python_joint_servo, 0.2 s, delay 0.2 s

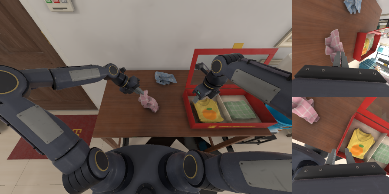R joints 8 -4 12 113 -21 68 -20, 353 -260 203, 9 1 -100, 50 -87 4, 30. L joints 25 34 47 107 -8 41 21, 444 27 135, 4 -64 -76, 0 -76 64, 2. Torso joints 427. Base. Head 0 54. Camera 45 0 651, 58 0 -81, 0 -100 0
right.servo_j([0.147, -0.066, 0.217, 1.972, -0.362, 1.189, -0.342])
right.gripper.move(0.030)
left.servo_j([0.439, 0.595, 0.818, 1.861, -0.147, 0.711, 0.371])
left.gripper.move(0.002)
torso.move(0.427)
base.move(0.000, 0.000, 0.000)
head.move(0.001, 0.948)

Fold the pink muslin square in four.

right.servo_j([0.147, -0.065, 0.217, 1.973, -0.363, 1.187, -0.341])
left.servo_j([0.573, 0.625, 0.790, 1.869, -0.168, 0.766, 0.227])
left.gripper.move(0.000)
head.move(0.003, 0.948)
